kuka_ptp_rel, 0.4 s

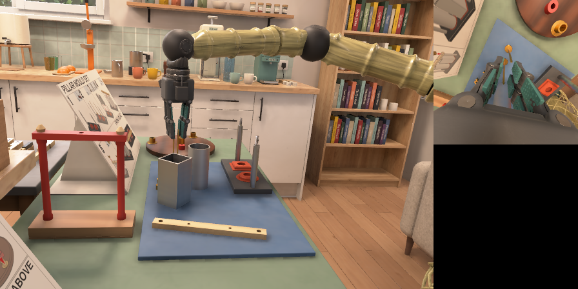R joints 105 21 72 66 108 85 -79, 933 -78 130, 0 0 -100, -86 -52 0, 20. Torso joints 530. Camera 692 850 378, 13 -95 -28, -99 -15 7

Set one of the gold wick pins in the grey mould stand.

PTP_REL {A1 -0.05, A2 -0.05, A3 -0.02, A4 -0.10, A5 0.02, A6 0.03, A7 -0.04}
GRIP(0.0)
